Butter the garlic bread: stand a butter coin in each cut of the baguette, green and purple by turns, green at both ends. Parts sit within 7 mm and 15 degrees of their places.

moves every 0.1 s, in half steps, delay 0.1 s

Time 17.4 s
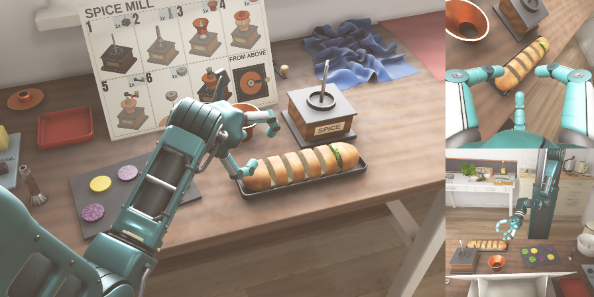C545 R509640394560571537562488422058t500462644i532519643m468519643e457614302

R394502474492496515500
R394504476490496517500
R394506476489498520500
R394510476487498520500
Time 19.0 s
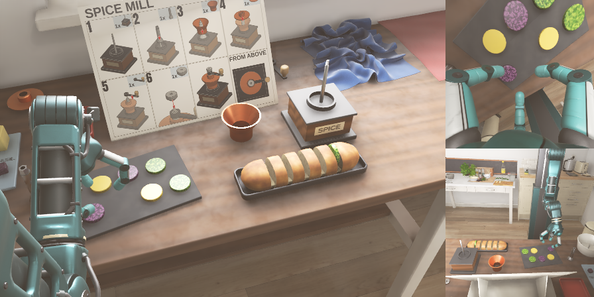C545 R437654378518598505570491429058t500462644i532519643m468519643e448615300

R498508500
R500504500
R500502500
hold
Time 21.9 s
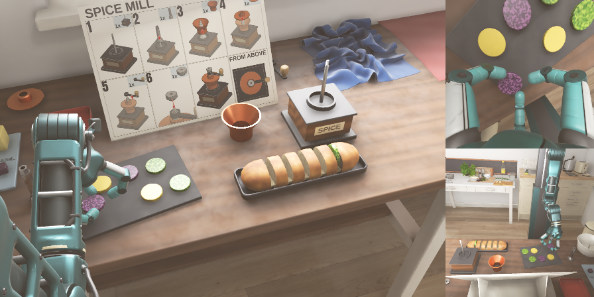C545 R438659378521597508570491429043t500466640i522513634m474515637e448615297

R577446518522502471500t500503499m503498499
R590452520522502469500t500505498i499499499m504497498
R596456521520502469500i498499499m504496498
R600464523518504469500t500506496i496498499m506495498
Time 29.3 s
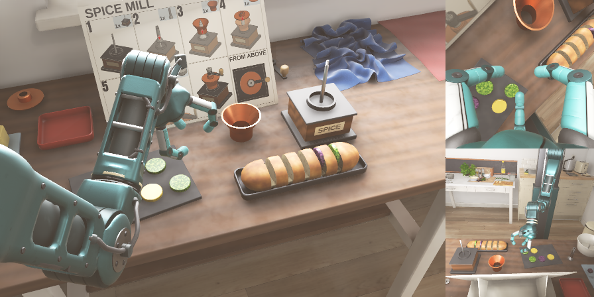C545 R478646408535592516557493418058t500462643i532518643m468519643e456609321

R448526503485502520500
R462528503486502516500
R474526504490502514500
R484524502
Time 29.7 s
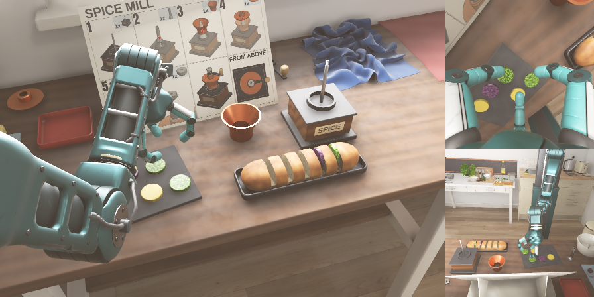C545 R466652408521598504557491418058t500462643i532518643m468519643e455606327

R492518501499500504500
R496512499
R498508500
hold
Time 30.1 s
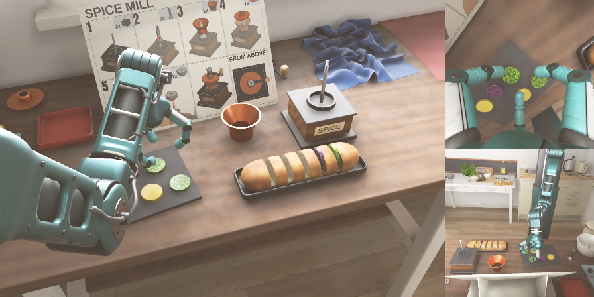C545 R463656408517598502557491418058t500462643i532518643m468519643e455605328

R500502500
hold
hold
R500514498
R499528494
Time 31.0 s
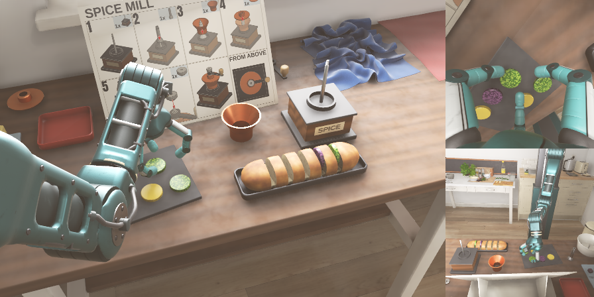C545 R463662407517598502557491418058t500462643i532518643m468519643e455606326

R500514500
R500510500t500502497i498499496m502499496
R500506500t500506494i496498494m504497494
R500506500i496498494
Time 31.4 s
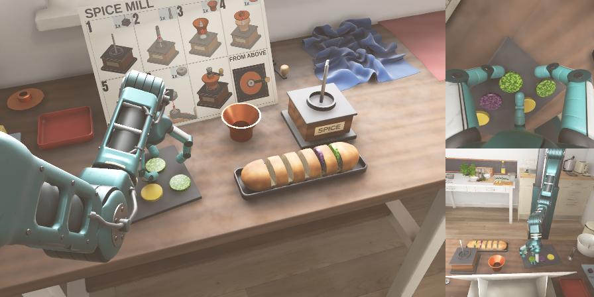C545 R463666407517598502557491418057t500463643i531518642m468518642e455606326

R500506500t500503496i497498497m504498497
Ri498499499
R500502500t500501499
Rt500501503i496498498m504498498
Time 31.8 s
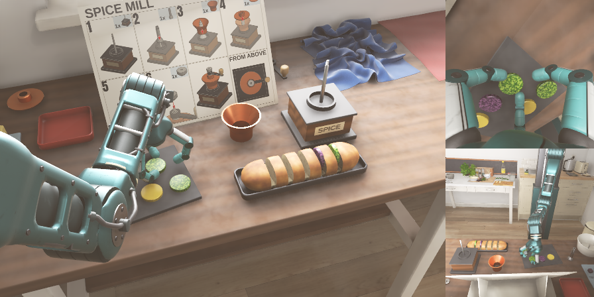C545 R463667407517598502557491418047t500467637i527516637m472516637e455606326

Rt500508501i489493494m511494494
Rt500514497i483490489m517490489
Rt500511496i489494494m514492492
R500498500t500510493i496498499m514492493
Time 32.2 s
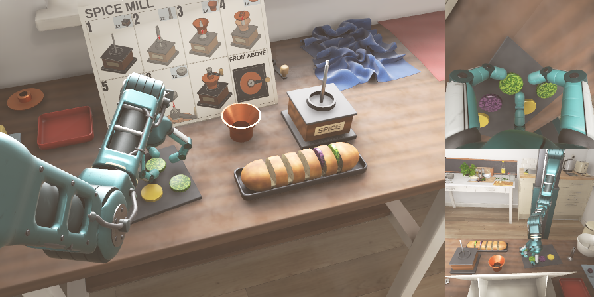C545 R463666407517598502557492418040t500467640i518510631m473516637e455606326

R502490500t500508494i504502505m510494496
R504474499501500496500t500506494i506504505m508495497
R508460497505500491500t500505495i507504504m505496498
R516448496510498483500t500504497i506503503m504497498
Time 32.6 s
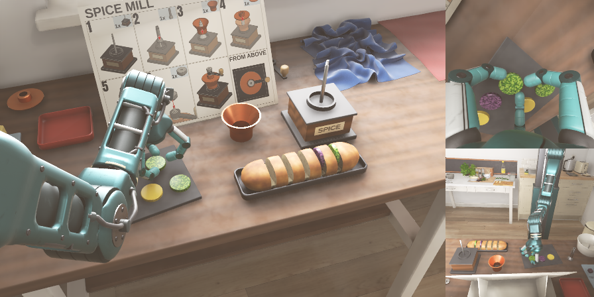C545 R463664407518598502557491418039t500467639i516509632m473516637e455606326

R526444496515498476500m504497498
R542444496518498469500i501501501m505497498
R558446494518498467500t500505498i499500499m506496497
R570450492517498465500m506496497
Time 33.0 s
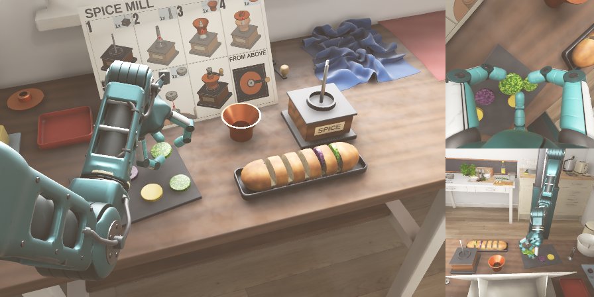C545 R469653407533594512557491418043t500467637i521512635m472516637e453609321

R578456493517498463500m506496497
R584462493515500462500m506496497
R592468491513500462500m506495497
R600472492511500460500
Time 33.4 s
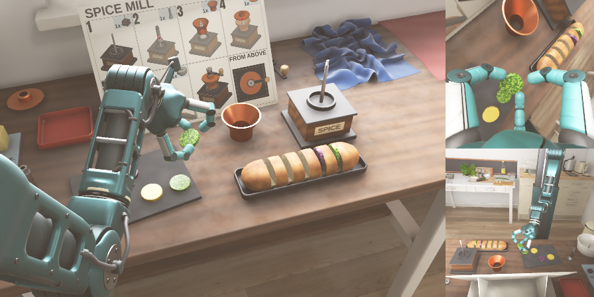C545 R485643406554581523555487417042t500467637i520512634m472516637e454611315

R606478492507500461500
R610482493503500461500
R610488493501500462500
R610496493497500464500
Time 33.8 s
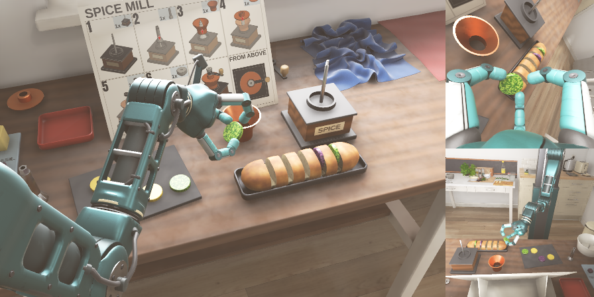C545 R507638404574562527550477416042t500467637i520512634m472516637e456612312

R606502494494500469500
R596508495490498473500
R582514497489498477500
R562520498490498483500m506495497
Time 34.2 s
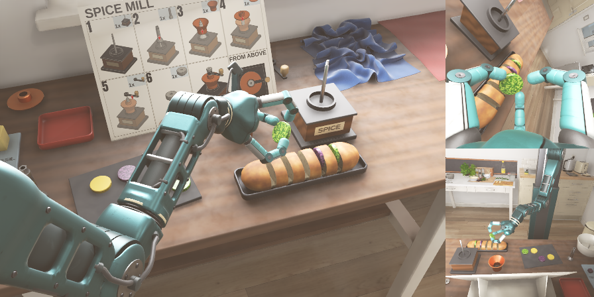C545 R529637403586544525543463418042t500467637i520512634m472516637e461611313

R546522498490498487500m506495497
R528522498m506495497
R516518500497498496500m506495497
R506514499m506495497
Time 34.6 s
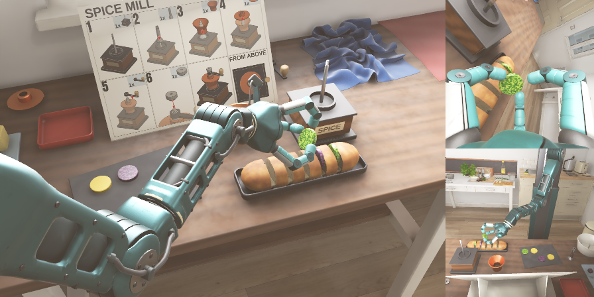C545 R540642403590538524540454421042t500467637i520512634m472516637e465609316

R502510500m506495497
Rm506495497
Rm506495497
R500500500m506495497
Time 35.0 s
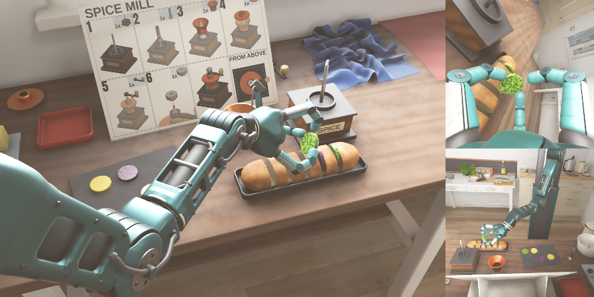C545 R541644403590537524541453422042t500467637i520512634m472516637e465609317

Rm506495497
Rm506494497
Rm506494497
R500502500m506494497
R502512502500500502500m506494497
R503522504502500502500m506494497
R502524502m506494497
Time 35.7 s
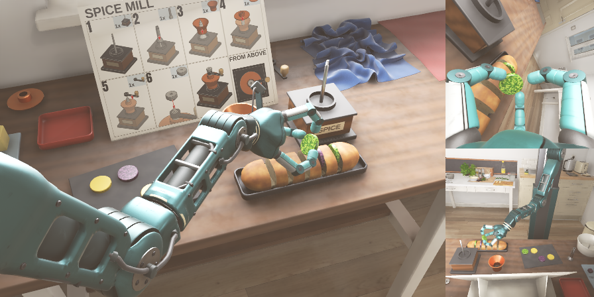C545 R541645403589538524541454422042t500467637i520512634m472516637e466609317

R500520500m506494497
R498514500m506494497
R494510499m506494497
R492506497m506494497
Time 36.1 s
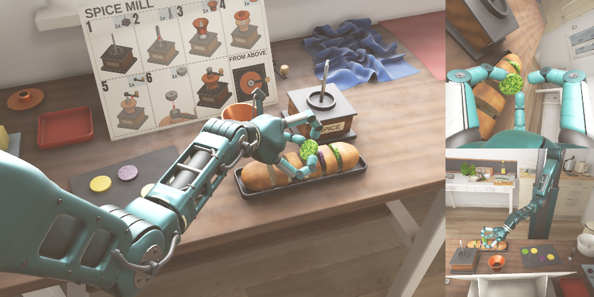C545 R541649403589538525541454421042t500467637i520512634m473516637e466609317

R490506497m506494497
R490504497499500506500m506494497
R490508497496500513500m506494497
R496510499495500519500m506494497
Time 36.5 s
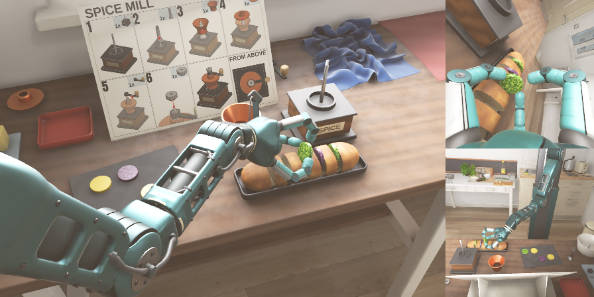C545 R539650403588540524542455421042t500467637i520512634m473516637e465609317

R500514500495500521500m506494497
R502514502493500525500m506494497
R502514502493500525500i499499500m506494497
R504510501493500523500m506494497
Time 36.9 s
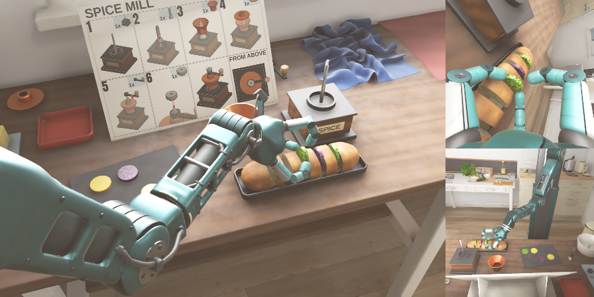C545 R538654403581554522549458423042t500467637i520512634m473516638e467608318

R502508500495500519500t500504498m504495497
R502502500498500512500t500501499i501500500m501498499
R500500500499500508500t500499501m500500501
R500496500499500504500i502501500m499501502
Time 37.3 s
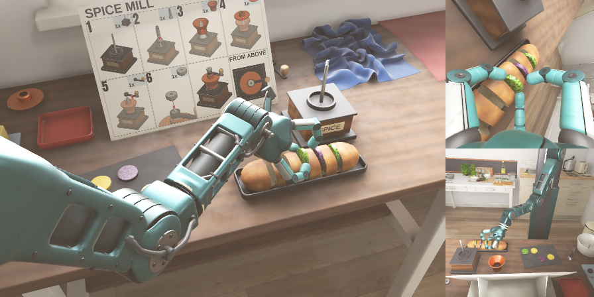C545 R539655403574564521554462425042t500466637i519511634m473516637e471606321

R500494500499500504500t500498503i503502500m498501504
Rt500497504i505503500m496502505
Rt500498504i510506508m496502505
Rt500498503i509505509m498501502
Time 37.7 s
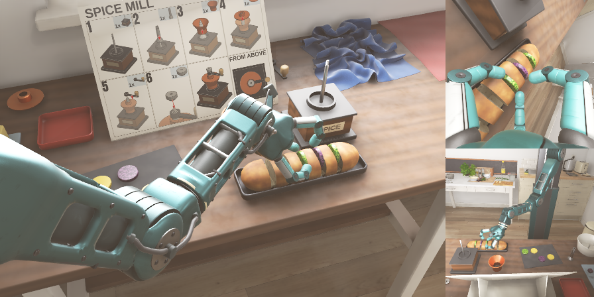C545 R539655403573566520555463425049t500464641i523513634m470518642e471606322

Rt500499502i507504507
Ri503502503m500500499
R500498500i502501501
R500490500
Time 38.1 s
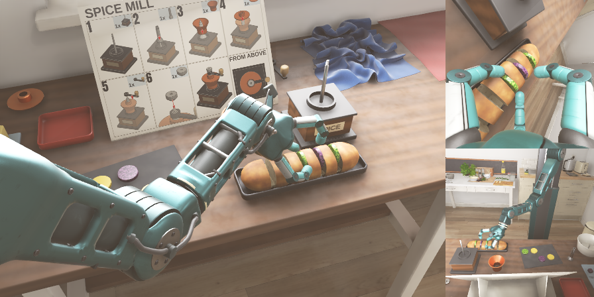C545 R539655403573566520555463425057t500462644i531518643m468518643e471606322

R498482500
R488470500502500502500
R472462500505500503500
R443460498511498507500
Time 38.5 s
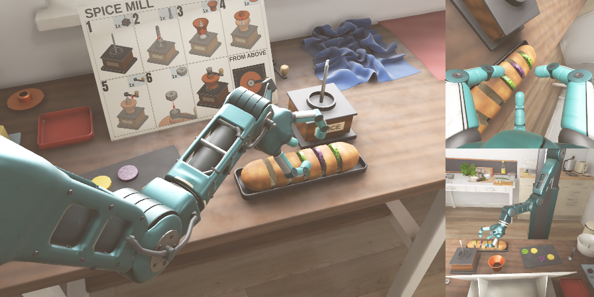C545 R537650403572566521555464425058t500462644i532519643m468518643e471606321

R419466497515498508500
R403472497516498512500
R393478499514498514500
R389486501510498517500
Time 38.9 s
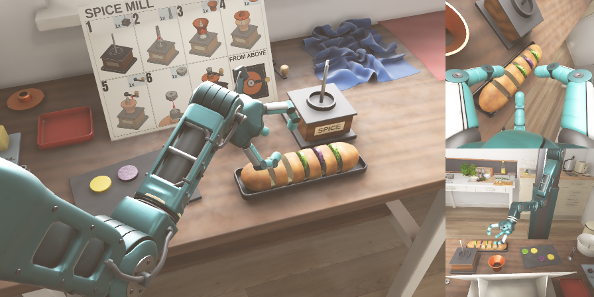C545 R520643402567569529558476422058t500462644i532519643m468518643e464610315

R389492501504496518500
R389496501501496520500
R387500501497496523500
R387504503493496523500
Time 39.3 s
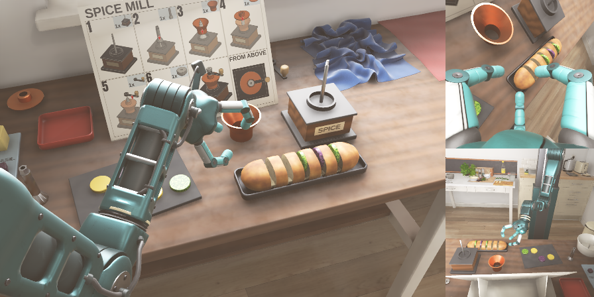C545 R497642402557576532562486423058t500462644i532519643m468518643e457613309

R389506503487494526500
R390510505483494526500
R394514506482496529500
R400522506478496529500
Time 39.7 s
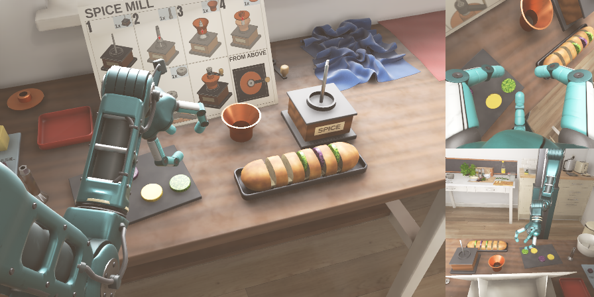C545 R474644403542587527567490426058t500462644i532519643m468518643e454612311

R408524505476498528500
R424526504477498523500
R438528502481498521500
R456528502484500518500
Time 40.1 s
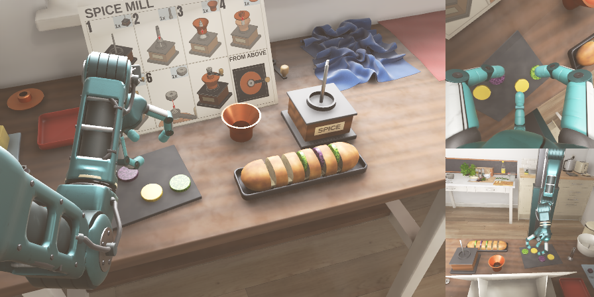C545 R455649403525596512570491429058t500462644i532519643m468518643e451610319

R470526502488500514500
R482524500493500509500
R488520500
R494514501
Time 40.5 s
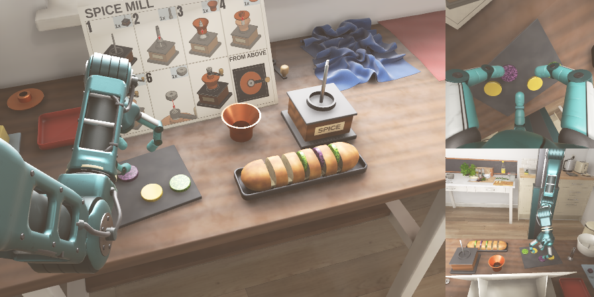C545 R449655403517598505570491430058t500462644i532519643m468518643e451608323

R498508500500500500500
R500504500
R500502500
hold
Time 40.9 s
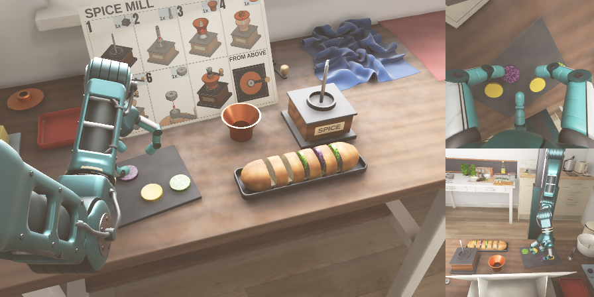C545 R449656403517598505570491430058t500462644i532519643m468518643e450608323

hold
R500516498
R500530498
R500536498
R500530498
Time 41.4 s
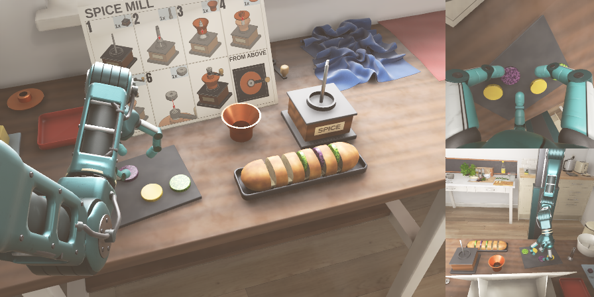C545 R449659403517598504570491430058t500462644i532519643m468518643e450608322

R500526498
R500520500
R500514500
R500508500t500502497i498499496m502499496
